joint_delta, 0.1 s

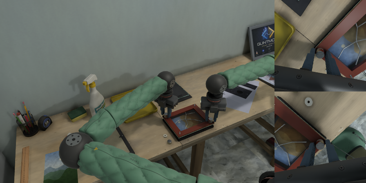R joints 89 37 -86 129 91 -93 -51, 551 -37 56, 0 0 -100, -60 -80 0, 28. L joints 93 44 -92 115 92 -90 7, 693 133 56, 0 0 -100, -89 -45 0, 27. Torso joints 449. Camera -35 563 844, 75 -29 -60, -42 -90 -9

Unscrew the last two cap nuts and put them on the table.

R509501492500504507782500 L502501500500501501220500 T497
